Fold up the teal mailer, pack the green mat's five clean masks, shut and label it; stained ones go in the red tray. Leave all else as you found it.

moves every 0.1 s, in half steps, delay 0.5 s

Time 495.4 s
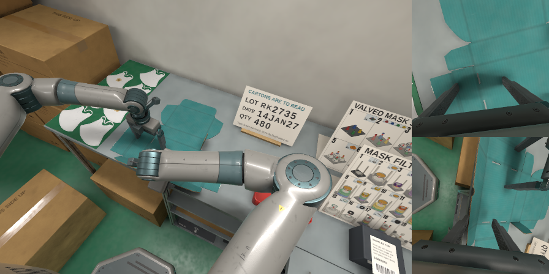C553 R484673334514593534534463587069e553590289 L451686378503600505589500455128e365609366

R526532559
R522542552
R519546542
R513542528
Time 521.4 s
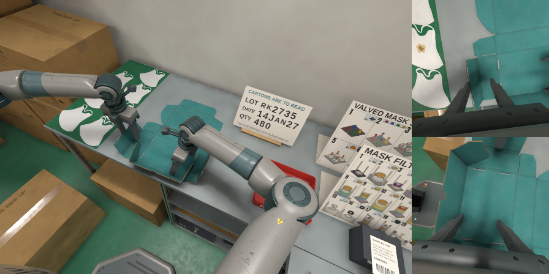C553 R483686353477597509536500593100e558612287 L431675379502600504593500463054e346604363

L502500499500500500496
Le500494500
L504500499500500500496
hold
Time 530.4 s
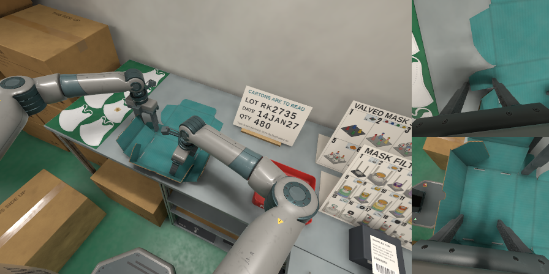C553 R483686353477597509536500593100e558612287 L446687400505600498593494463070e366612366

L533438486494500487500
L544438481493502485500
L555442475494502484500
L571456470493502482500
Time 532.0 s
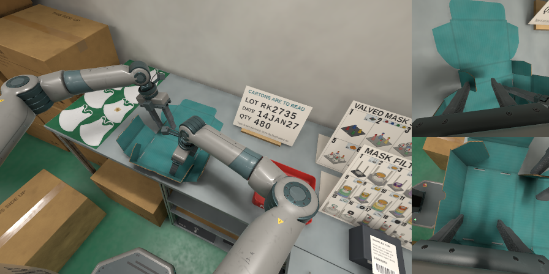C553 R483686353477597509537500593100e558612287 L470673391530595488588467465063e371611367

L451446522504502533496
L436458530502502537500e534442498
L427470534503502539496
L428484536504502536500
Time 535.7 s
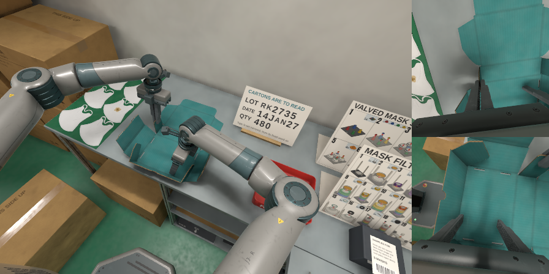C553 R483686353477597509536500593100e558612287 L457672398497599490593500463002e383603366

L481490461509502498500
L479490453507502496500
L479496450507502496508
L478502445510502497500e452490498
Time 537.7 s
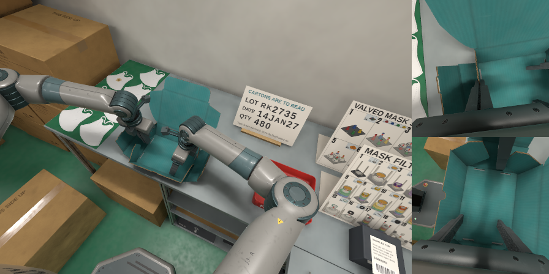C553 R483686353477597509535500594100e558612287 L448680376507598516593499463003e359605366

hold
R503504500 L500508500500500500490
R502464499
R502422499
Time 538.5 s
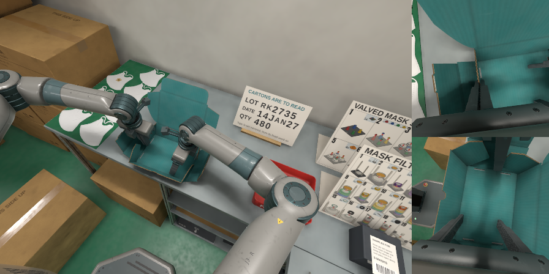C553 R483686353477597509535500594100e558612287 L447682375507598516593500463002e358606366

R591488456489500471500
R577520465487500469509
R550528482490500475500
R526522497492500481491
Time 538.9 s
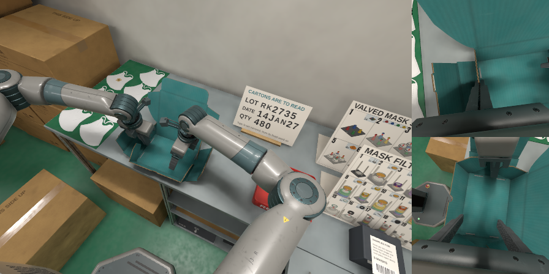C553 R485670353479597509537500593100e559602286 L448682375507598517593499463002e358606366

R512514505494500487500
R509516508495500491488
R507522512
R504524515499500498483 L497504497498500501522
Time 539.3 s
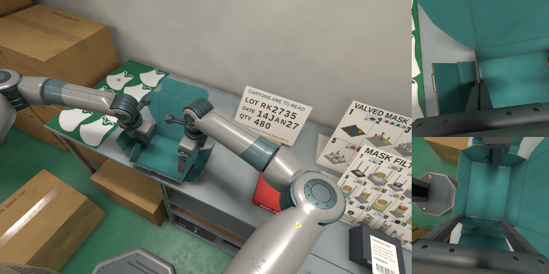C553 R496667348491599504537500593121e561597283 L448682375507598517593500463002e358606366

R500528516500500500500
R495528512500500500485 L499478498e500484500
R490530510 L500432497494500499500e496460498
R489526506498500501493 L499388496490500498500e491436495
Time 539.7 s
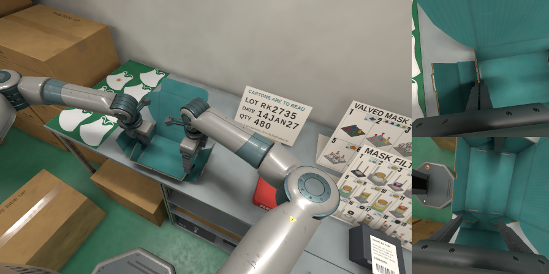C553 R500669348500600500537500593103e558596286 L448682375507598516593500463002e358606366

L496362495487500497500
L477364501486500496500
L446384511485502492500
L412420526483502488493
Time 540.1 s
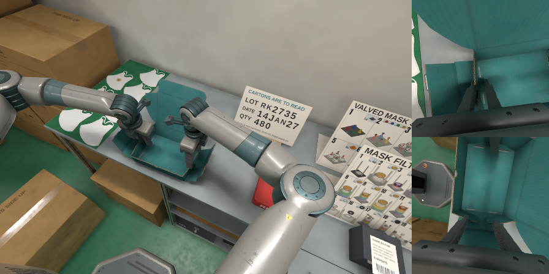C553 R500670350501600501537499593069e557596287 L447683375507599516593500463024e359606366

L384454536483502486500
L372486543483502486493
L368508544484502487500e369528455
L386542538485500489490
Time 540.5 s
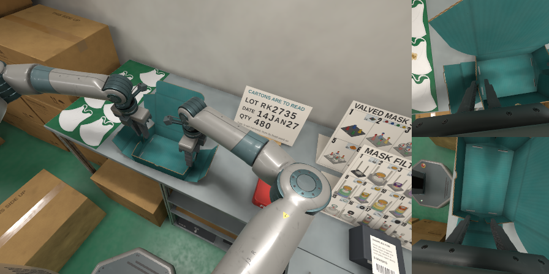C553 R499671351501600501538498593060e556597288 L446662374509599510593496463024e354595364

L419580528491500492500
L453592515
L479570507
R499522498
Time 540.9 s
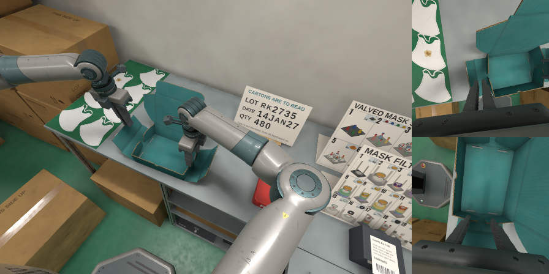C553 R499671351501600501538498593060e556597288 L431654379515599502592487462010e338596360

R499522498498498504500
hold
hold
hold
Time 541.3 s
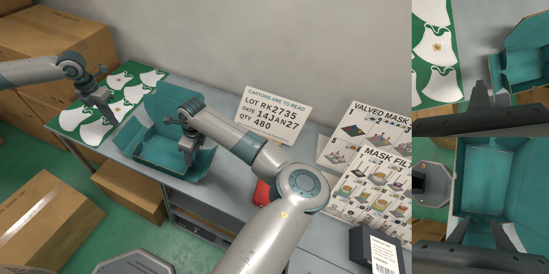C553 R499671351502600501538498593060e556597288 L416663384521598495591479463000e324603354

hold
hold
hold
L503498500
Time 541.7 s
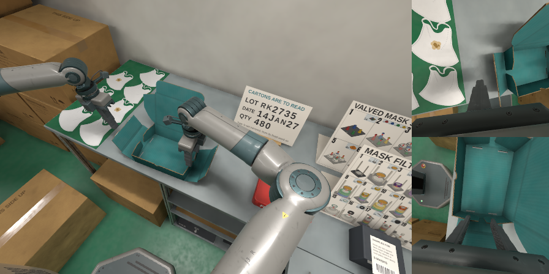C553 R499671351501600501538498593060e556597288 L415668384521598496591479463000e323605354

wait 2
L504538499
L509570495
L531572484503500497500
L553544477507500496500
L562510475512498495500e526502515
L556488477515498493515e525490511
L543468477516498494500
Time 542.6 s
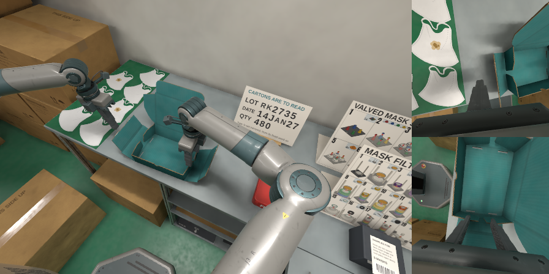C553 R499671351501600502538498593060e556597288 L416672384521598496591479463000e324607354

L538454474516498492521
L540442467518498488500
L549436462518498485510
L561450460517498480500
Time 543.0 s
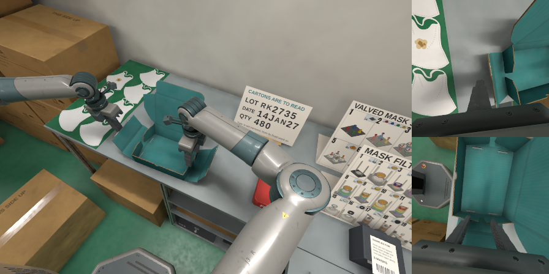C553 R499671351501600501538498593060e556597288 L422677381522597500590479463000e326609356

L570470463519500479510
L574494467518500478500
L572512471518500478505
L566528474519498479500
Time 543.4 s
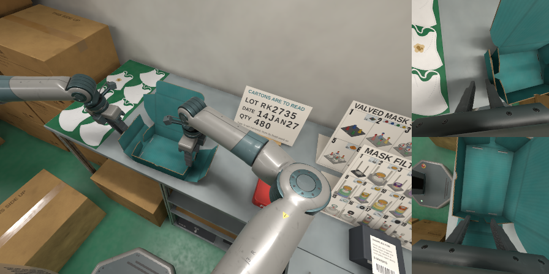C553 R499671351501600501537498593060e556597288 L430669377528595511590478462040e327605356

L559536474520498483500e531534513
L549538472522496495500
L540538470525494508503
L528542474525492521500
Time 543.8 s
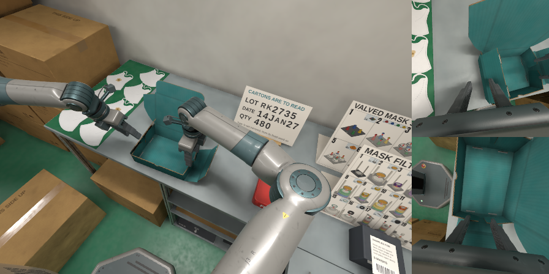C553 R499671351501600501537498593060e556597288 L439666372537591519588473460055e329606357

L514546483526490528500
L504546492524490532500
L496544498522490533494
L487544503518490534500
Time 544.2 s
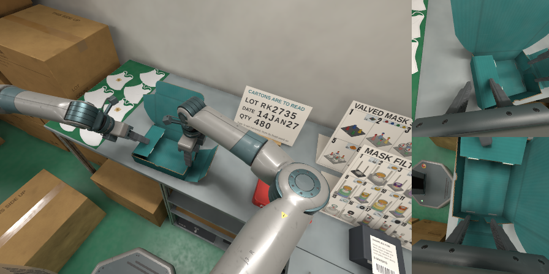C553 R498671351501600501537499593060e556597288 L447670369543585531586471459056e333610359

L481548505514490535487
L475552508510490534500
L471556509507490533485
L466558512503492529500e544512503
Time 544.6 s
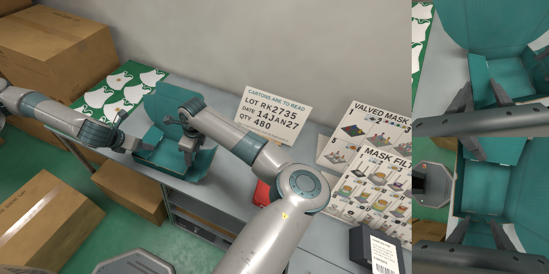C553 R499671351500600501537499593060e556597288 L450675366529584546591490461058e351612364

L463560515501492523460e523512502
L463560515497494515460
L466560512494496508460
L471552511492500499460
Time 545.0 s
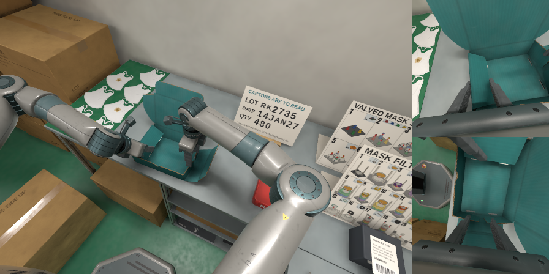C553 R499671351500600501537499593060e556597288 L449676366519583553593502463052e359611366

L472548510489504496490
L474544509490502500490
L474542509492502506490
L475538508496500511490
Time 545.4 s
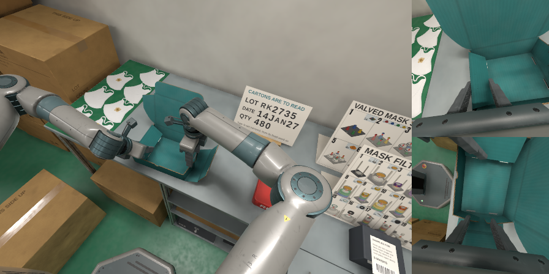C553 R499671350500600501537499593060e556597288 L449677366518583553593503464048e359611366

L475536508497500513490
hold
hold
L478532508496498511490
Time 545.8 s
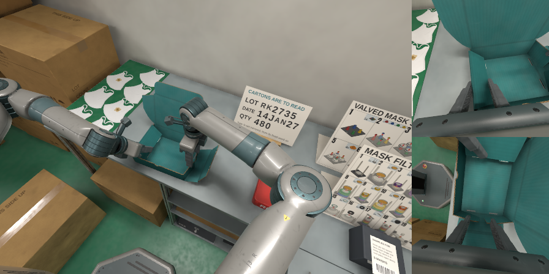C553 R499671350500600501537499593059e556597288 L448678367526583550592494462045e353613364

hold
L479528507495498509490
L481526505495498509490
L481524505496498508490
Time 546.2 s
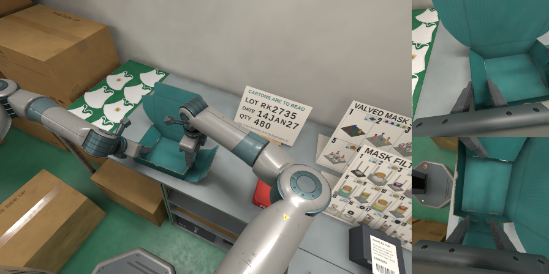C553 R499671350500600500537500593059e556597288 L448679367526583550592495461041e352614364

L484524506496500508490
L484522506498500507490
L485520504498500507490
L487520503498500507490
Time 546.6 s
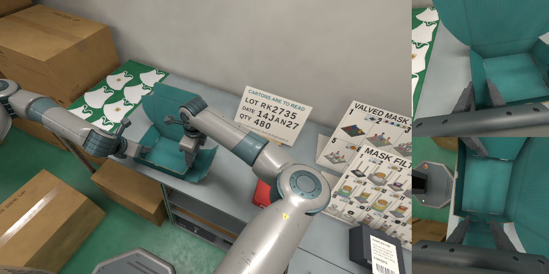C553 R499671350500600500537500593059e556597288 L447680367525583550592495462037e352614364

L487518503497500505490
L490518503497500505490
L490516503497500505490
L491516502497500505490
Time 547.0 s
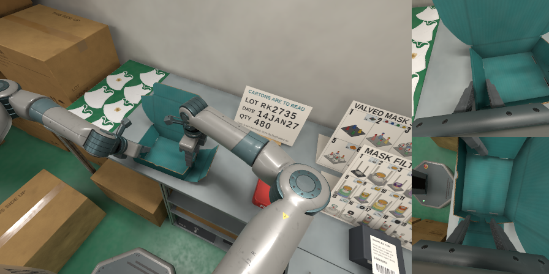C553 R499671350500600500537500593059e556597288 L446681367524583550592496462032e352614364

L493514501497500505490
L496512501497502505490
L502504499497502505490
L506504495499500508507
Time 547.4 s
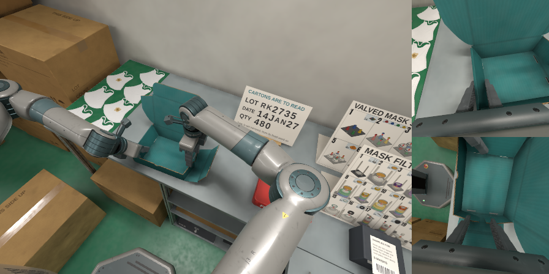C553 R499671351500600499537501593059e556597288 L446681368523583550593497463026e352614364

L511508494502498512500
L507514496505496519500
L506518498505496519500
L506518498505496519500
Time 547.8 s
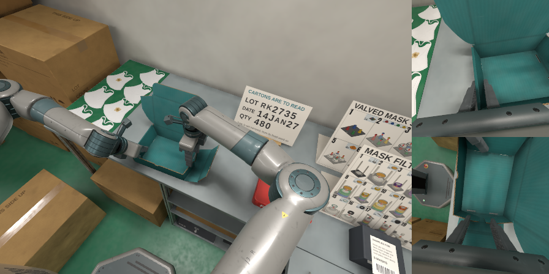C553 R499671351500600499537501593059e555597288 L445682368521584550593498463020e353614364

hold
L507514496502498509506
L500510500
L500510500500500503490
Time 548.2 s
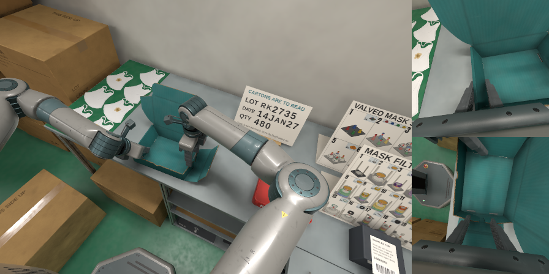C553 R499671351500600499537500593059e556597288 L446682368516584552593504465030e357614365

L500508500
L500508500501500504490
L502508499501500504490
L503508500501500504492
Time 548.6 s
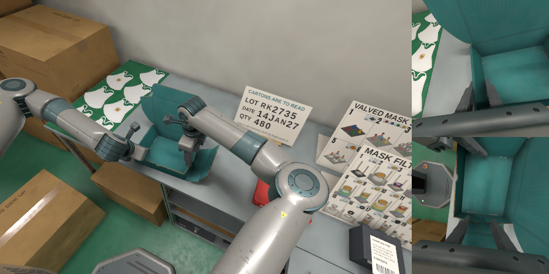C553 R498671351500600500537500593061e555597288 L446683367510584554593510466030e363613366

L504508499500500503493
L501508502500500503494
L498506501497502497494e487498497
L497504503495504491494
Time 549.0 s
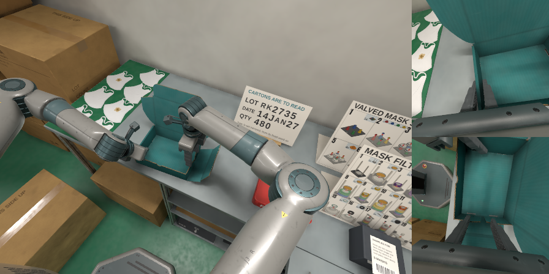C553 R499671351500600500537500593061e556597288 L445683368510584553593510466015e363614366

L494502502493506485500
L491502502494506489495
L491502502496504495500
L492502499497504500500
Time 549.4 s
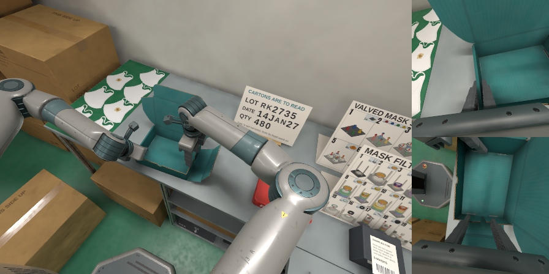C553 R499671351500600500537499593061e556597288 L446683367513584552593507465011e361614366

hold
hold
hold
R496488498498508501500 L492502499497504500500
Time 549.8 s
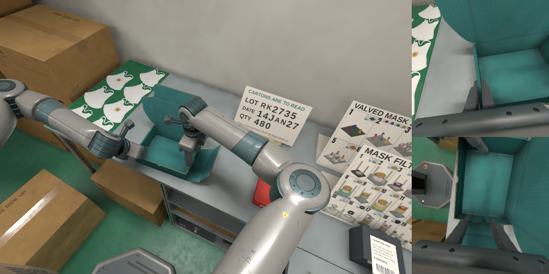C553 R499671351500600500537500593061e556597288 L446683368519584550593500464009e355614365

R492464499500520503496
R484454500499532506500
R480454501501542507490
R479470497501546507500e496484501
R480480498501550507491
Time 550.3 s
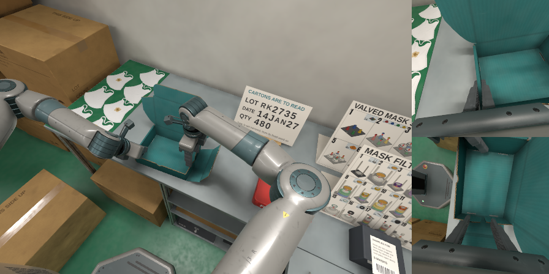C553 R499671351500600500538500593061e556597288 L446683368519584551593500464008e355614365

R479488499499550508500
R477490501499550508490
R477492501499550508500
R478494502499550508491
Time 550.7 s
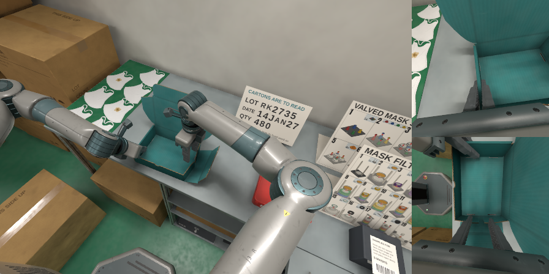C553 R496666351497600500552501585048e555595288 L445683368521584550593500463008e353614364

R478494502499552508500
R477494504499552508492e497496503
R474494503499552508500
R471494506501550507496
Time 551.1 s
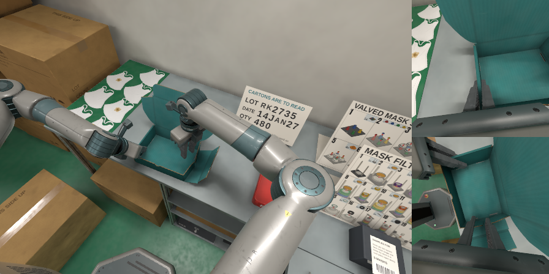C553 R493663351493600501575504566029e555593288 L445683368520584550593500463008e353614365

R468496508501550507500
R465496514501550507494
R458496519499550506500
R451496525499550506500
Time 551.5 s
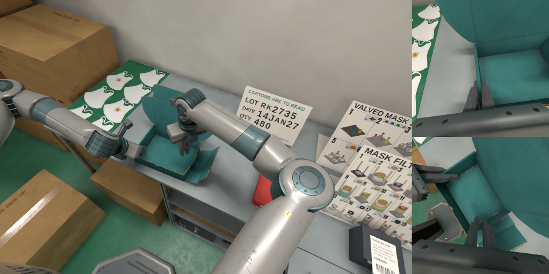C553 R490663352490599503589508545012e555593288 L445683368520584550593500463008e353614365

R443498529499550506500e460496533
R440500534501552507500e456494534
R429500546501550507500e442496543
R418500558499546508500e427502553
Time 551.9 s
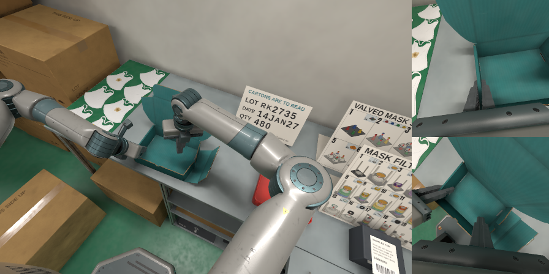C553 R485662354487599506597511519000e554592289 L445683368520584550593500463008e353614365

R404500572499538508500e409508562
R393506581499532508500e394514567
R396520581501526507500e392524564
R407536572501520507500e401538556
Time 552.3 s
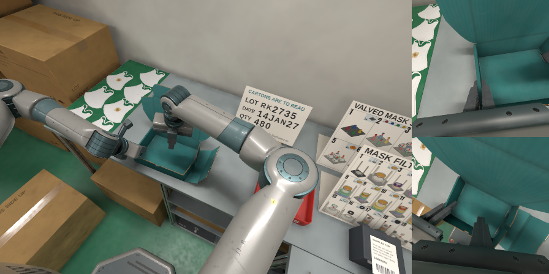C553 R475662359486599510598515489000e546590295 L445683368520584550593500463008e353614365

R437546550501514504500e430538537
R466548525
R489534509
hold
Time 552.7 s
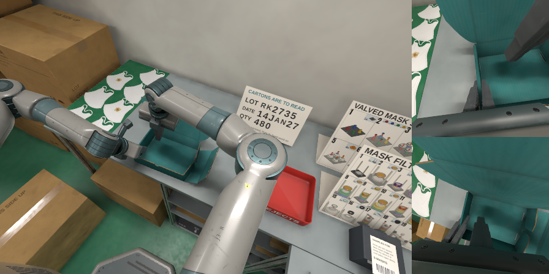C553 R461663370484598511594518471000e536591302 L445683368520584550593500463008e353614365

hold
hold
R499516498 L500502497498500501507
R499526498
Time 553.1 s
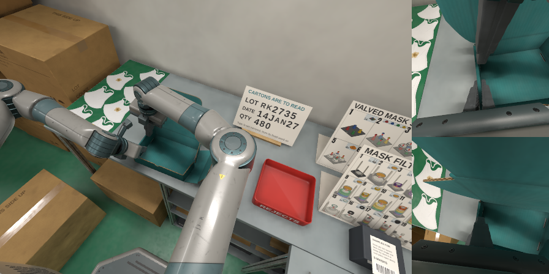C553 R451670378483598512591520464000e523596309 L445683368520584550593500463008e353614365

R499536498
R500544497
R500544497
hold
